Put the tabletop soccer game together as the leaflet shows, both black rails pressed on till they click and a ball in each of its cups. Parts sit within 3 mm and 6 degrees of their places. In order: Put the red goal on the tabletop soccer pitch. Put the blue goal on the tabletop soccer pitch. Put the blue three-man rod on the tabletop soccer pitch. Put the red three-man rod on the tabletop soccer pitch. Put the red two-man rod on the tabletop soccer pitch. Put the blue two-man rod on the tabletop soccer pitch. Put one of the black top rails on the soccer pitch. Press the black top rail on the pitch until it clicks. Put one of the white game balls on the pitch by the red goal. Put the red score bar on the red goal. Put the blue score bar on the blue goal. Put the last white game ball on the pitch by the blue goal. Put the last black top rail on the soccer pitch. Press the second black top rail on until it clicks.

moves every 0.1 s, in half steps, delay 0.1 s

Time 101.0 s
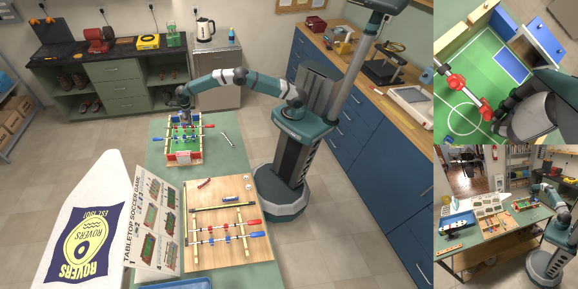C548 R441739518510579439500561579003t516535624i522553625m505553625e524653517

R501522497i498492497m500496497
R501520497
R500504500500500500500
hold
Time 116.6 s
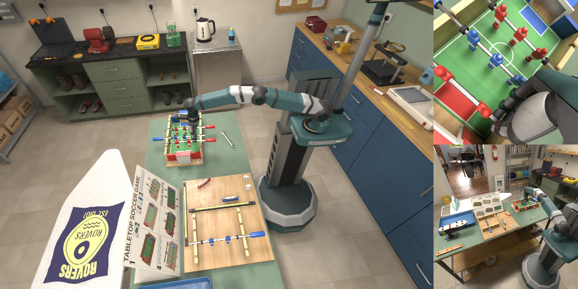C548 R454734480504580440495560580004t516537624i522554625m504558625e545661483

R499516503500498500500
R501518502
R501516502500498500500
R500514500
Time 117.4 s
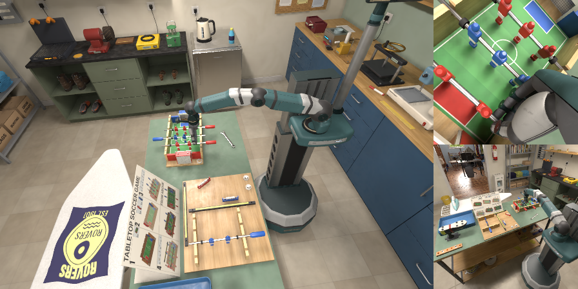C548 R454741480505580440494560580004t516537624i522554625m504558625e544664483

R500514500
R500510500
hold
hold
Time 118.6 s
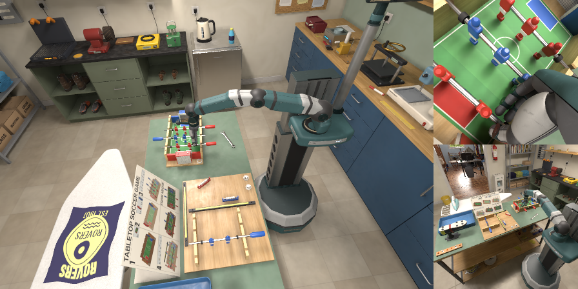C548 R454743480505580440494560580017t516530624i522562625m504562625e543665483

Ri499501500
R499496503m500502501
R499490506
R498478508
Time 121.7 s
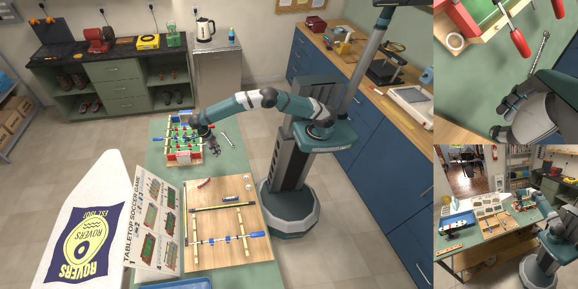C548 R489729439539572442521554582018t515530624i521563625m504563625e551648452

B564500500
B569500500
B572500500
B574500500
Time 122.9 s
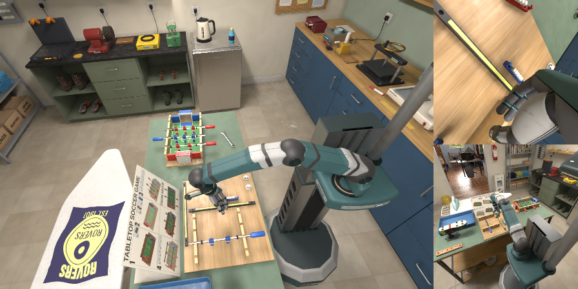C548 R496729360539572443521554582018t515530624i521563625m504563625e558648371

B536500500
B527500500
B517500500
R499500503 B508500500
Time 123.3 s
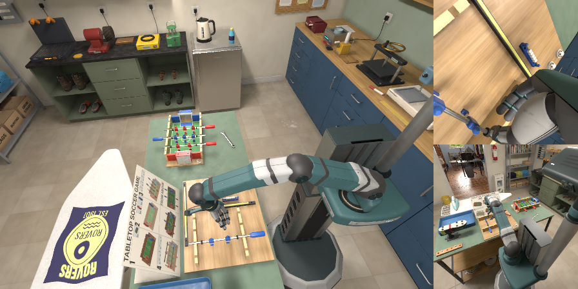C548 R497729346539572443521554582018t515530624i521563625m504563625e559648359

hold
hold
hold
hold
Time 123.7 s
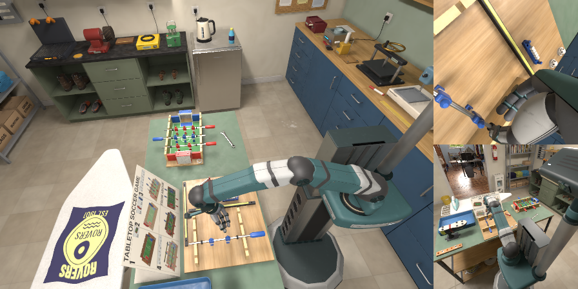C548 R497729345539572442521554582018t515530624i521563625m504563625e559648358

R535498481500494500500t500496500i500504500m500504500
R566496465500490500500
R558494468500492500500
hold
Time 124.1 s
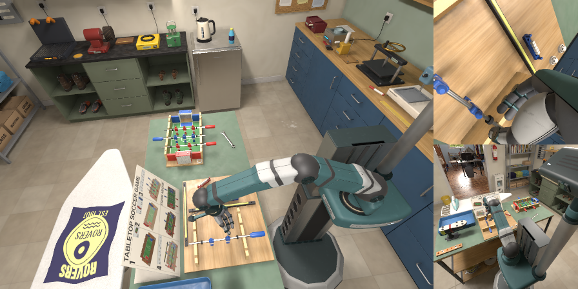C548 R505728341541572444517554582024t515527624i521566625m504566625e564639356

R500502500
hold
R503500501
R502510499
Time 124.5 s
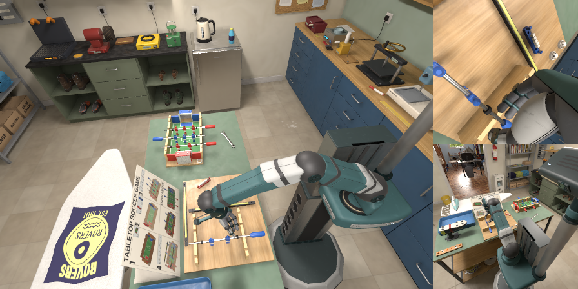C548 R506728341542572444517554582025t515526624i521567625m504567625e565639356

R497524499
R497536499
R500542500
R501544502
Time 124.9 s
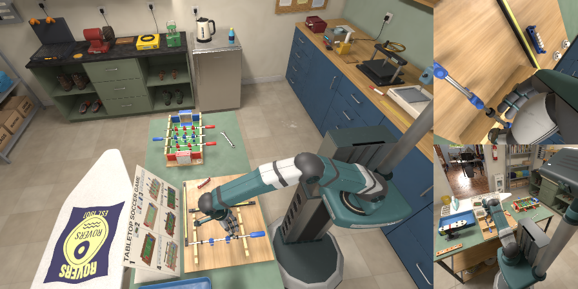C548 R506734340542572444517554582025t515526624i521567625m504567625e563642355

R501544502
R500534500
R502526499
hold
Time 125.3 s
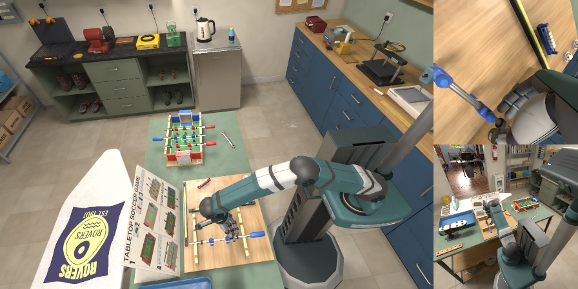C548 R506742341542571444517554582025t515526624i521567625m504567625e561645355

hold
R500500500
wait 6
Rt500504500i500495500m500496500
hold
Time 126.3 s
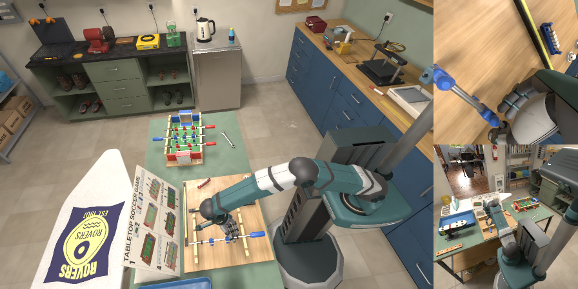C548 R506743341542572444517554582025t515527624i521567625m504567625e561646355

Ri500495500m500496500
Rt500503500i500495500m500496500
Rt500503500i500495500m500496500
Rt500503500i500495500m500496500
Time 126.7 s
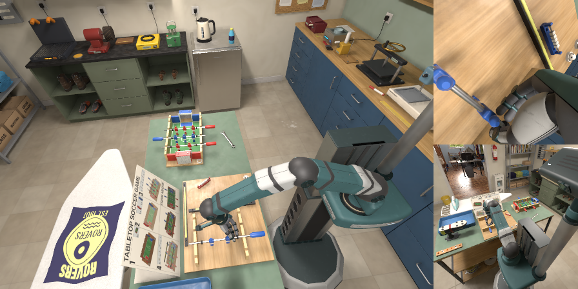C548 R506743341542572444517554582014t515531624i521560626m504561625e561646355

Rt500503500i500494500m500496500
Rt500499500i500494500m500501500
Ri500494500
R500500500t501507498i500497498m500497499
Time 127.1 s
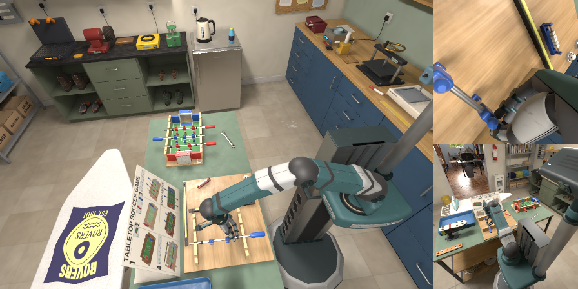C548 R506743341542572444517554582010t515531624i521553626m504560625e561646355

Rt502514496i499494496m500494498
Rt502518494i499491494m500493497
R501492502i499491496
R499478503t502516495m501493498
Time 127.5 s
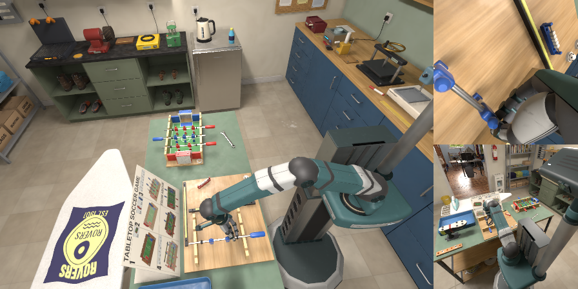C548 R506743341542572444517554582006t515534623i521551624m504559625e561645355

R503462501497494502500
R507452493493484505500
R515454483487472506500m500493497
R520462476484462509500
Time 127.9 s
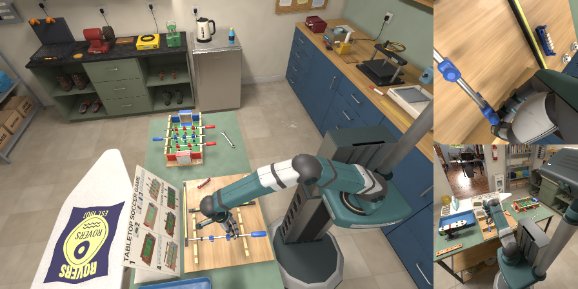C548 R507735340544571445510557581005t515535623i521552625m505558625e564639355

R522470473482454510500
R522472473482452510500
R524474471482450510500
R524474471482450510500
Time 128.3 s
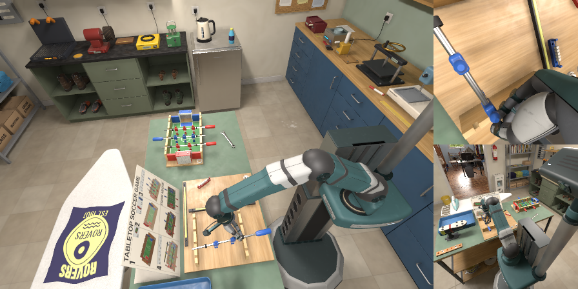C548 R512729334557568453481567572004t516535624i521552625m504557625e570631353

R524474471483450511500
R522474473485450510500
R522476473487450509500
R524476471487450509500
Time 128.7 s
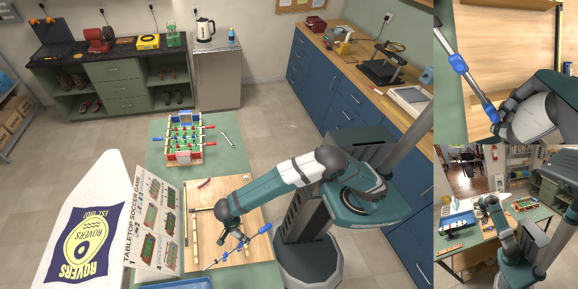C548 R518724329566568467453571552004t516535624i521552625m504557625e576625350

R524474471488450511500
R524474471488450511500t500515495m500495498
R524474471490450510500
R524476471490448510500
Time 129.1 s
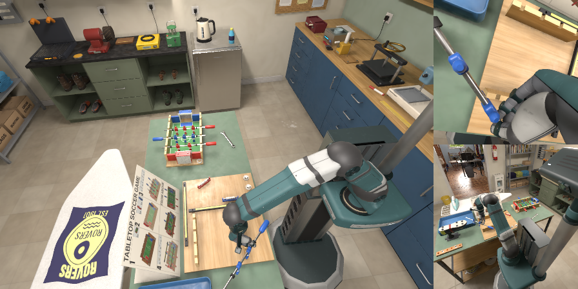C548 R523719323569571487433570525004t516535624i521552625m504557625e583620348

R524476471492448510500
R525476473492448510500
R525476473492448510500
R524478471492450510500
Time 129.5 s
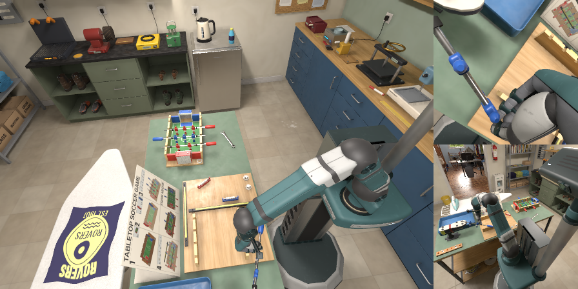C548 R528714318565575508425566494004t516535624i521552625m504558625e590615346

R524490474494454509500
R521510481497462507500
R513518487498476504500
R505512494498490501500t499514495
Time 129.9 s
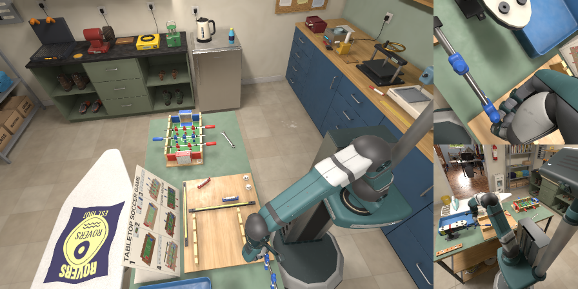C548 R532714314556580524427561469004t516535624i521552625m504558625e594613345

hold
hold
R500500500500500500500
B497500500
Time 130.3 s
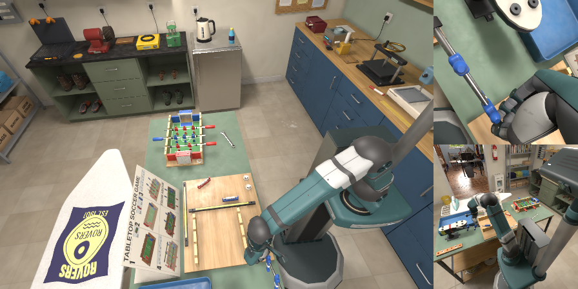C548 R532715314555580525427560467004t515535624i521552625m504558625e594613345

B491500500
B483500500
B476500500
B469500500
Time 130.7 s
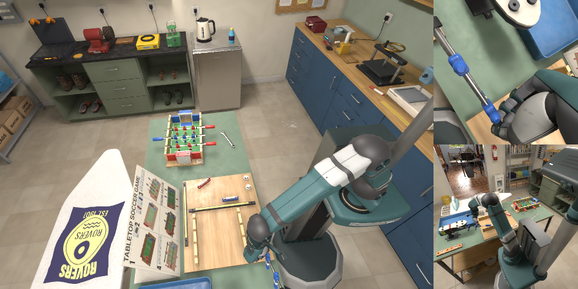C548 R532715319555580525427560467004t515535624i521552625m504558625e593613351

B462500500
B456500501
B450500501
B445500501
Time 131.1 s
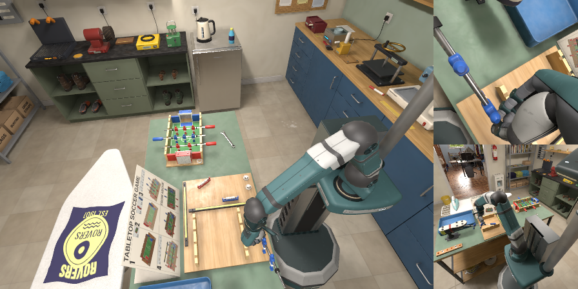C548 R530715334555580525427560467004t515535624i521552625m504558625e592613368

B440500500
B436500500
B432500500
B429500501
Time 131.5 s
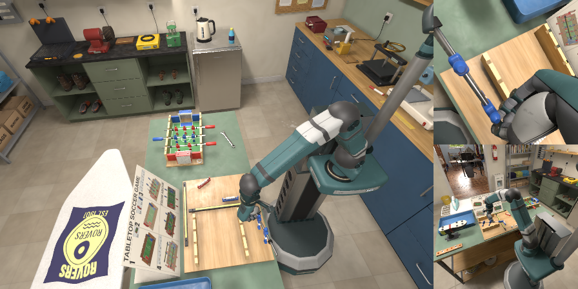C548 R528715359555580525427560467004t515535624i521552625m504558625e590613394

B426500501
B425500501
B423500501
B422500501
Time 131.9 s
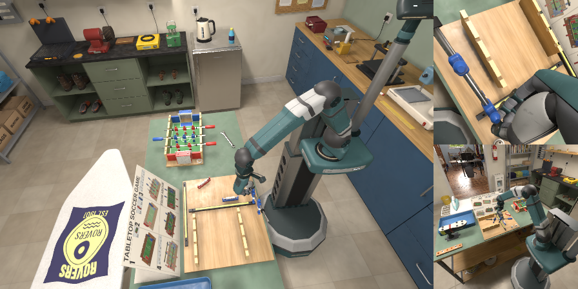C548 R526715388555580525427560467004t515535624i521552625m504558625e587613424

B422500501
B424500500
B425500500
B428500500
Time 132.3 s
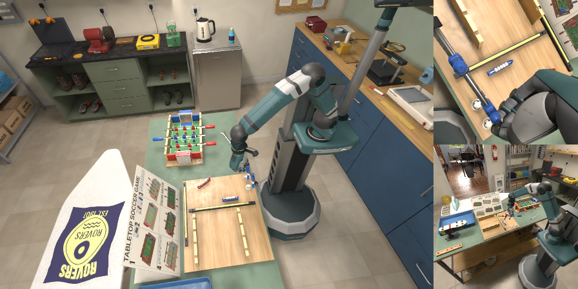C548 R523715420555580525427560467004t515535624i521552625m504558625e585613456

B431500501
B434500501
B437500501
B442500500
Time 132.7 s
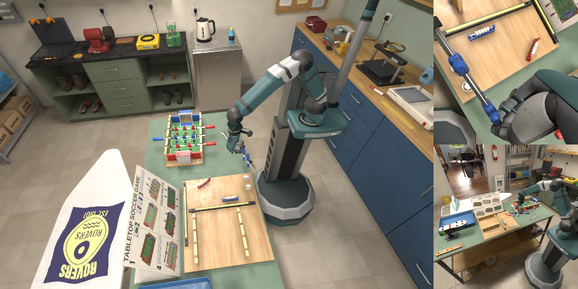C548 R521715451555580525428560467004t515535624i521552625m504558625e582613483

B448500500
Rt499514495i500491496m501494497 B454500500
B460500501
B466500501
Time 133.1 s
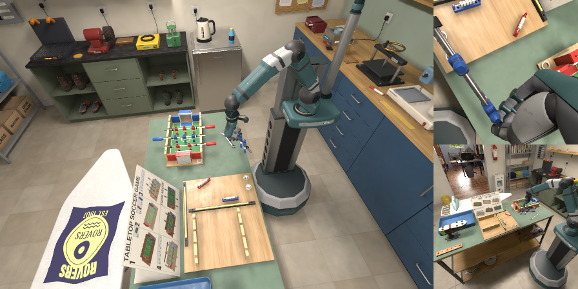C548 R519715468555580525428560467004t515535624i521552625m504558625e581613502

B472500500
Ri498493497 B479500500
B487500500
hold
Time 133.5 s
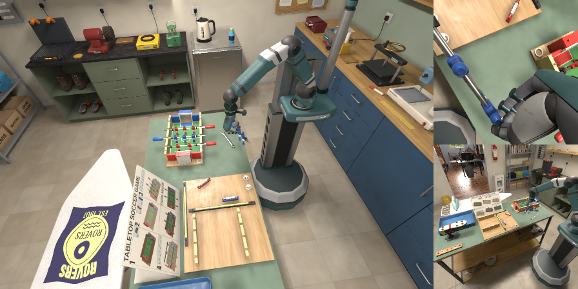C548 R518715479555580525428560466005t515536623i521553625m505558625e580613511

B499500495
Ri500491497 B500500485
B500500472
B500500459
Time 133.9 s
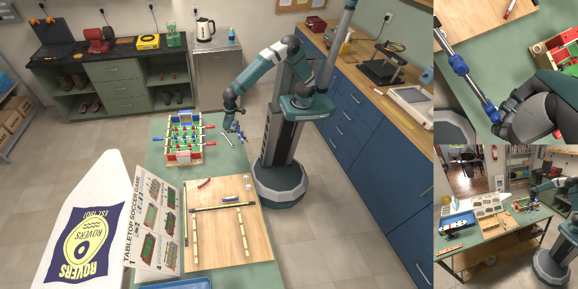C548 R517715482555580524427560468005t515536623i521553625m505558625e579613513

R498500501 B500500449
B500500439
B500500432
B500500425
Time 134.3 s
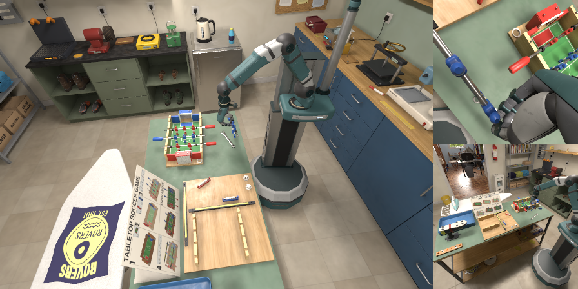C548 R508715498558580515423560480005t515536623i521552625m505558625e574613520

R501498502 B500500420
B500500417
B500500417
R500500500 B500500418
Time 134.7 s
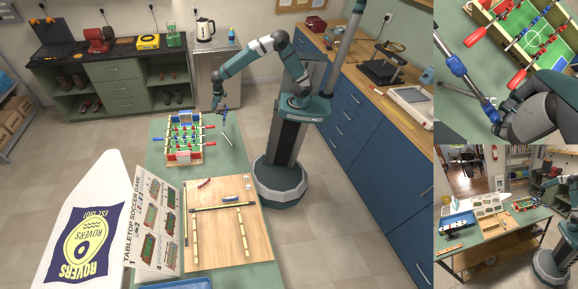C548 R500715525560580502420560498005t515536623i521552625m505558625e569613532

B500500421
B500500425
B500500432
B500500441
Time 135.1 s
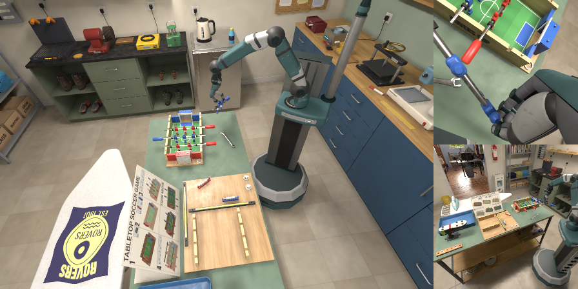C548 R499715552559580488422560515004t515536623i521552625m505558625e567613543

B500500450
B500500461
R501500497 B500500472
B500500485
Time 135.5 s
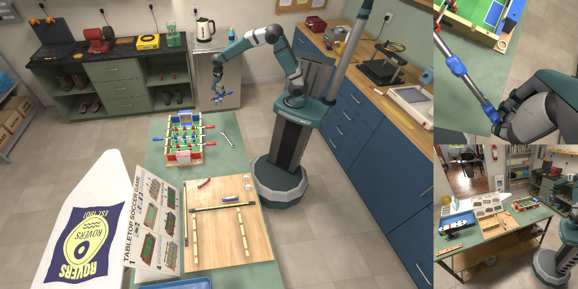C548 R501715568557580481424560526004t515536623i521552625m505558625e568613549

hold
R499500498
hold
hold
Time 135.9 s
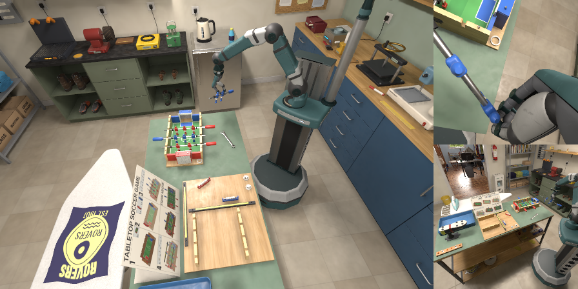C548 R501715570557580480425560527004t515536623i521552625m505558625e568613550

hold
R489484495501490502500
R475472488501478502500t500514495i499492496m500493496
R458480478502464503500
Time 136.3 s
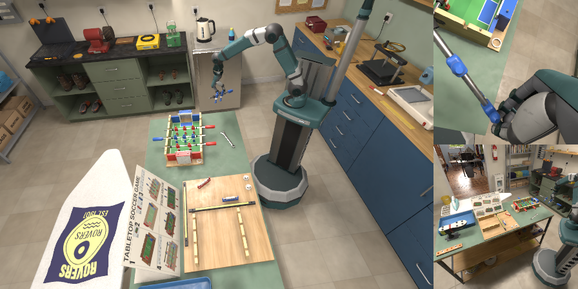C548 R499712569557580484423560522004t515536623i521552625m505558625e567613549

R446498471502454506500
R439510467503448508500
R437514465505448507500
R437514465505448507500
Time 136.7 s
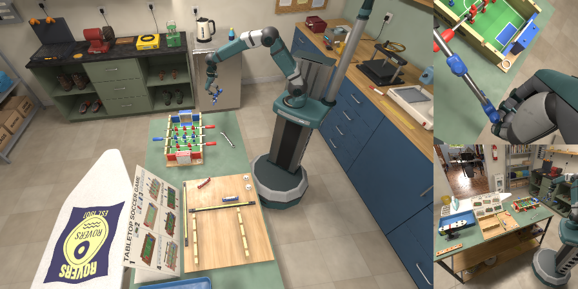C548 R487713563556583506417556495004t515536623i521553625m505558624e560617546

R436514466506448508500
R436514466506448508500
R437514465506448508500
R439516464506448508500
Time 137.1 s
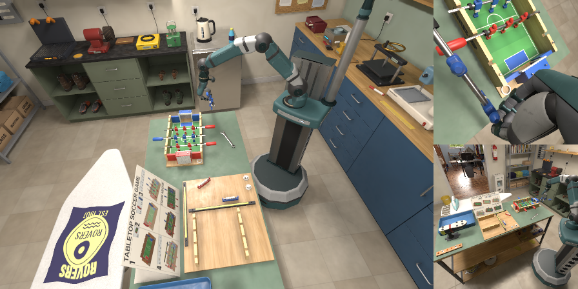C548 R474716558545585528422553466004t515536623i521553625m505558624e552623543

R437516465506448508500
R437516465507448507500
R435516465508446509500
R436516466508448509500
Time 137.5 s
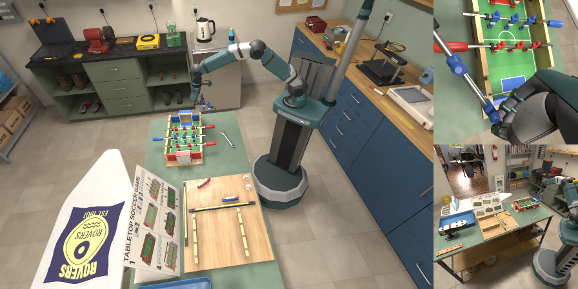C548 R460719551527585546437551442004t515536623i521553625m505558624e545631540

R435516465508448509500
R435516465508448509500
R435516465510448510500
R436518466511448509500
